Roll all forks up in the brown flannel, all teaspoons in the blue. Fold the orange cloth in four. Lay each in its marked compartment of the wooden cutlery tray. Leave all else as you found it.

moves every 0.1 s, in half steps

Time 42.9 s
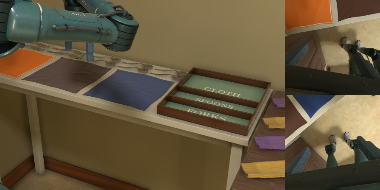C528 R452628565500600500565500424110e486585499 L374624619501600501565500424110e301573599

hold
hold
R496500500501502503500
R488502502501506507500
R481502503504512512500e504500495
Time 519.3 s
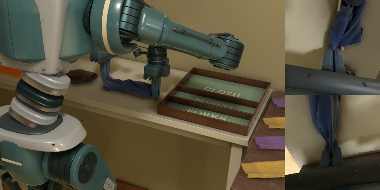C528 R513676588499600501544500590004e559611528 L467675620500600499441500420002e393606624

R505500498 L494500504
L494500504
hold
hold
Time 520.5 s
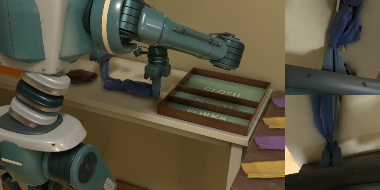C528 R514676588499600501544500590004e559611528 L467674621501600499440500420002e392606624

R509502493 L490500509
R511502494 L487502510
R511502494 L487502510
R512502492 L487502510
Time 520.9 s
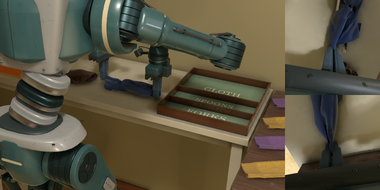C528 R514676588499600501544500590004e559610527 L466674622501600499440500420002e391606624

R514502493 L487502510
R514502493 L487502510
hold
hold
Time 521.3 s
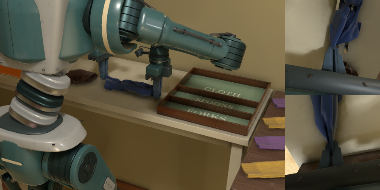C528 R515676588498600501544499590004e560610527 L466674622502600499440500420002e391606624

hold
L487502510
hold
hold
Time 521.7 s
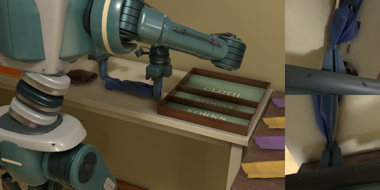C528 R515676587499600501544499590004e560610527 L466674622502600499440500420002e390606624

hold
hold
R511500494
hold
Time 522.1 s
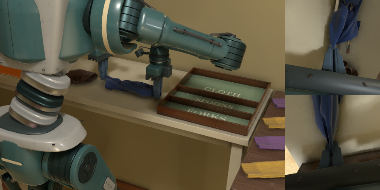C528 R515676587499600501544500590004e560610526 L466674622502600499440500420002e390606624

hold
hold
hold
hold
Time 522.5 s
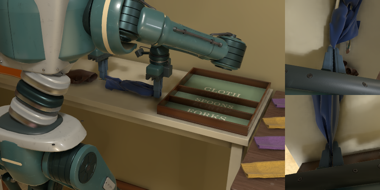C528 R515676587499600501544500590004e560610526 L465674622502600499440500420002e390606624

hold
hold
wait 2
R509502495 L491504505
L494504504
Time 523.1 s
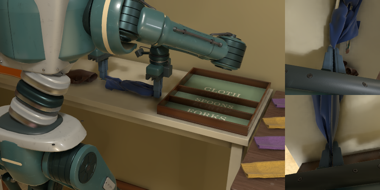C528 R515676587499600501544499590004e560610526 L466674622502600499440500420002e390606624

R506502496 L497506503
R503502497 L500506500
R502504501 L501506498
R499504502 L502506496
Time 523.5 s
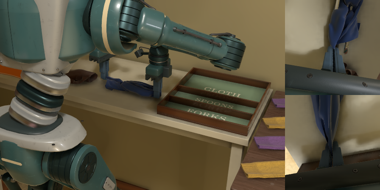C528 R515676588499600501544500590004e559610527 L467675621501600499440500420002e392606624

L502506496
R500500500 L502504496
R500500500
hold
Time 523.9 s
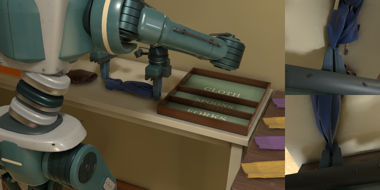C528 R515676588500600500544500590004e559611528 L467675621500600499441500420002e393606624

hold
L500500500500502500510
L499500502500502500506
L497498501500502500507
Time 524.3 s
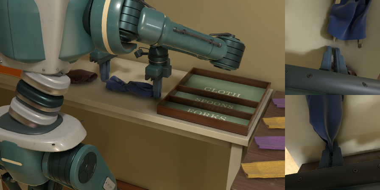C528 R515677588500600500544500590004e559611528 L467675621500600499440500420006e393606624

L497498501
L495496502500500500510
L496492500500498500500
L496488498500496500504
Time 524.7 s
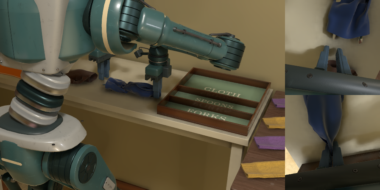C528 R515676588500600500544500590004e559611528 L466674621500600500441500420022e392606624

L497484497500494500500
L496482494500494500504e496486505
L496480494500492500500
L498480495500492500504
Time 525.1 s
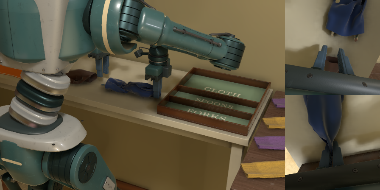C528 R515676588500600500544500590004e559611528 L465670620500600500445500416030e391603625

L497484497500494500500
L497490497
L499494497
L500498500
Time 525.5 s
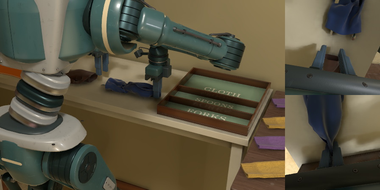C528 R515676588500600500544500590004e559611528 L465668619500600500447500415030e390603625

hold
hold
L503500499500502500503
L504500495500506500506
L507498492500512500500
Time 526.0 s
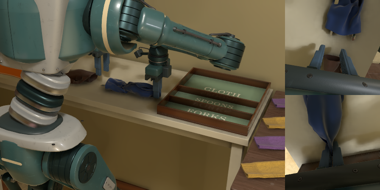C528 R515676588500600500544500590004e559611528 L465668619500600500445500417036e390603625

L510496491499516497503
L513496488500522496500
L515496485500526496503
L516496483501530498500
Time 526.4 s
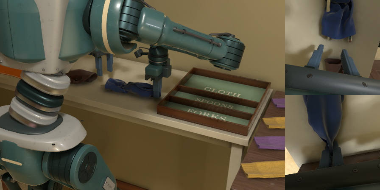C528 R515676588500600500544500590004e559611528 L468667616503600499432501426042e392602625

L518496483501532498503
L518496482500534496500
L519496480498536495503
L519494480500536496500
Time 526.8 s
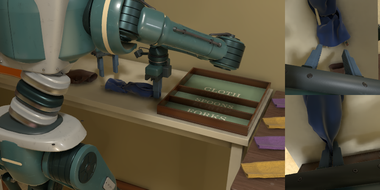C528 R515676588500600500544500590004e559611528 L472666612505600498416503447048e395602625

L521494480500536496503
L521496480500536496500
L518496482500532496503
L516496483500530496500
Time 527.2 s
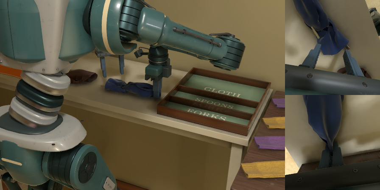C528 R515676588500600500544500590004e559611528 L476665608507600497405506471054e399602624

L515496485500528496503e513494499
L513498488501522498500e513488501
L511498489501518498503e509494499
L507496492499514497500
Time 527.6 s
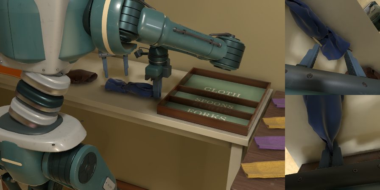C528 R515676588500600500544500590004e559611528 L479664605509600496401508489060e402600624

L504498495499508497500
L503500499500504500500
hold
hold
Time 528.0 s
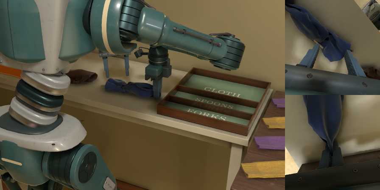C528 R515676588500600500544500590004e559611528 L480664604509599495401508493060e402600624

hold
R500500500500500500510 L497500501500500500497
R500500500500500500518 L497500501500504500500
R500498500 L497502503502508501494
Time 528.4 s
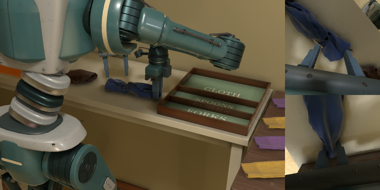C528 R515676588500600500544500590017e559611528 L480664605509599495401508494057e402600624

R503496499500500500515 L494502504502510501494
R503494499 L491502505501512503500
R503492499500500500507 L489504506503514503496
R503484499 L488504508503516503500
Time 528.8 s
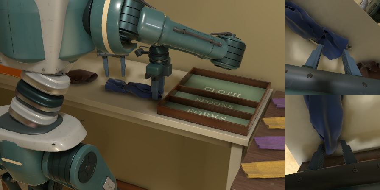C528 R515675587500600500544500590038e560610527 L477665606506600496400506505047e401600624

R503474499500500500506 L488504508503516503497
R503466499 L488504508503518503500
R503464499500500500507 L488504508503520503497
R503468499 L488502508503518503500
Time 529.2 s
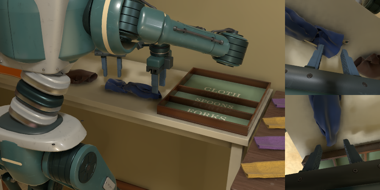C528 R516667587500600501544500590051e561607527 L475666608503600498402504519041e400599625

R500476500499500502506 L488502508503516503497
R494482504502500505500 L489504506501516503500
R488488508503500508506 L491504507501516503497
R482492512506500511500 L491502507501514503500
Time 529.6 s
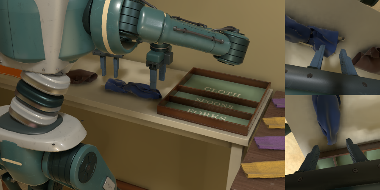C528 R514664588495600502544500590063e561606526 L473666609501600499405501531035e400598625

R481492516507500514507 L491502505501510503497
R484494513505500513500 L495502502502508501500
R488498508503500508500 L497500501502504501500
R494500504502500505500
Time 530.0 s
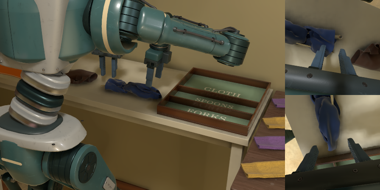C528 R511663591488599506544500590070e561607526 L471667610500600500406500535032e399598625

R497500501501500503500 L500500500
R500500500
hold
R500500500500500500488
R502502496498500495500
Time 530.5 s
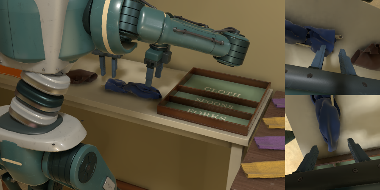C528 R511663591487599506544500590065e561607526 L471667610500600500406500535032e399598625

R503502493497500492477
R505504489496500490500
R508508486493500486484
R507510488493500486500
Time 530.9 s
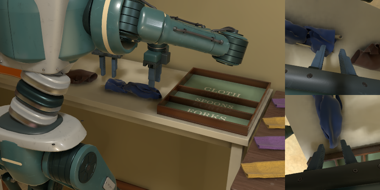C528 R512664588496600502544500590036e561607527 L471667610500600500406500535032e399598625

R505510493496500490500
R502514496
R501520498
R501524498
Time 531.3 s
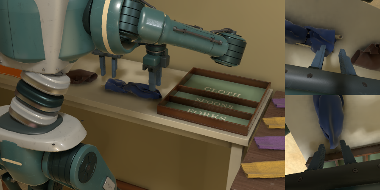C528 R512668587500600500544500590036e560608528 L471667610500600500406500535032e399598625

R500524500
R500520500
R500514500
hold
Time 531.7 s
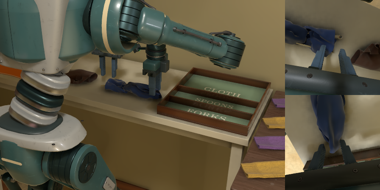C528 R513672587499600500544500590036e559610528 L471667610500600500406500535032e399598625

R500502500
hold
hold
R500500500500500500497
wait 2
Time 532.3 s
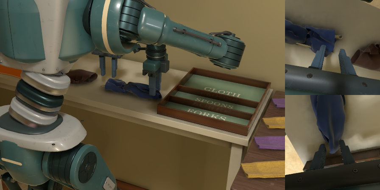C528 R513672587499600501544500590033e559610528 L471667610500600500406500535032e399598625

R500500500500500500497
hold
R500500500500500500497
hold
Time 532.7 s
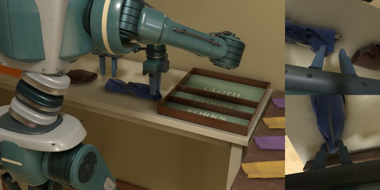C528 R512672587499600500544500590027e559610528 L471667610500600500406500535032e399598625

R500500500500500500497
hold
R500500500500500500497
hold
